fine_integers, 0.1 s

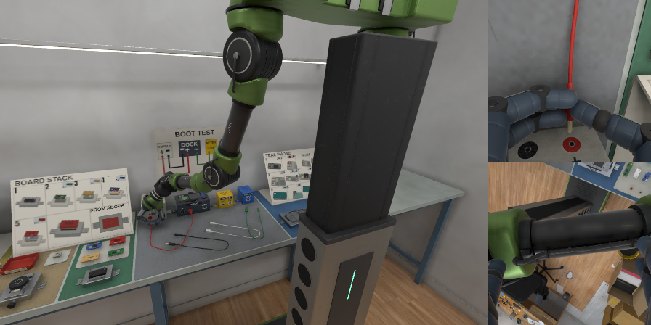R 170 -382 1563, -20 37 -91, 40 -82 -42, 126, tips 0 -75 146, 12 74 147, -12 74 147. L 469 542 871, 2 17 -98, 5 98 17, 0, tips 0 9 129, 12 -3 127, -12 -9 131. Base. Camera -509 480 1525, 87 -36 -35, -37 -93 2
16973,-38228,156310,-26491,-6129,1583,12610,0,-7487,14558,1152,7367,14672,-1152,7367,14672,46913,54211,87090,875,31106,2707,0,0,889,12881,1151,-262,12696,-1152,-943,13140,0,0,0

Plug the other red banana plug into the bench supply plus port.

16940,-38215,156315,-26480,-6122,1593,12610,0,-7483,14560,1151,7360,14675,-1151,7360,14675,46436,52936,86441,1691,31099,1055,0,0,333,12550,1152,-214,12656,-1151,27,12558,-3,-2,0
